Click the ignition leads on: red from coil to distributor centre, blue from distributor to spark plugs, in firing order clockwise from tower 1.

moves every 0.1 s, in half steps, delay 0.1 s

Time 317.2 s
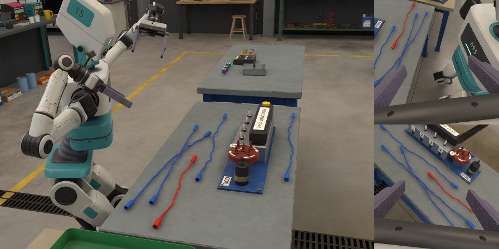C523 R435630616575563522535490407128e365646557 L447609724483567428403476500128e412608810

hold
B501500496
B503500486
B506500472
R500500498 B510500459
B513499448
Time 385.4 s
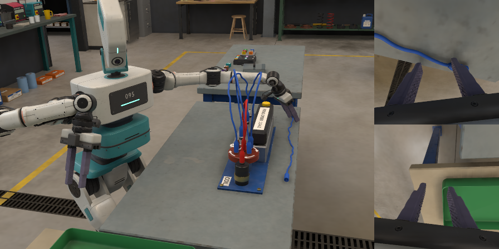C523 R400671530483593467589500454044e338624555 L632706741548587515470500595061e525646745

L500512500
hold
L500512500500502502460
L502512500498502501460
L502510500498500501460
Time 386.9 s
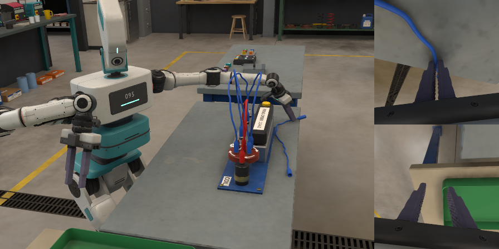C523 R400671531483593467589500453044e338624555 L631708741548587515471500596006e525647745

L485468509497490503500
L474466514494482507500
L466466520493474511500
L462466521493470513500
L457468524493466513500
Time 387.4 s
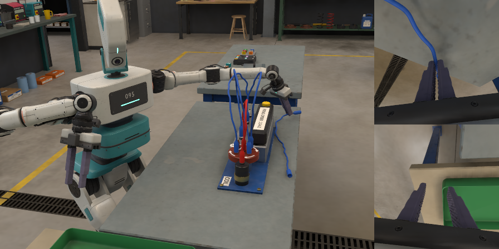C523 R400671530483593467589500453044e338624555 L626699744540590517455502589006e525644746

L454470528493466513500
L454472528495466511500
L455476524495464511500
L456482520495464511500
L455494515496464509500
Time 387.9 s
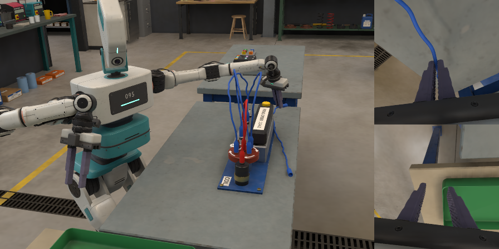C523 R400671530483593467589500454044e339624555 L613692751523595522428501570006e524641748

L455504513494464509500
L456510512494464509500
L455514507494464507500
L455516505494464507500
L455516507494462507500
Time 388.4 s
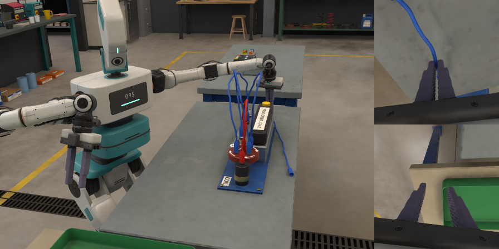C523 R400671530483593467589500454044e339624555 L601694754509597523409498542006e523641751

L455516507496462507500
L455516507496464507500
L455516507498464508500
L455516505498464508500
L448514503500464508500
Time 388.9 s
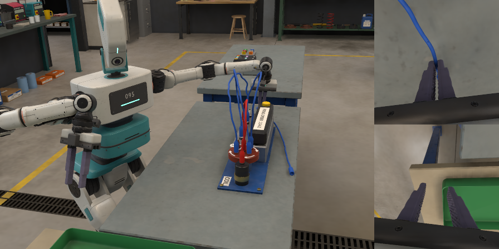C523 R400671531483593467589500454044e338624555 L590697756496598521401494511006e519641756

L438510501500466506500
L424508497502468507500
L412504490502470507500
L401502485502472507500
L393500483502474507500e441480553
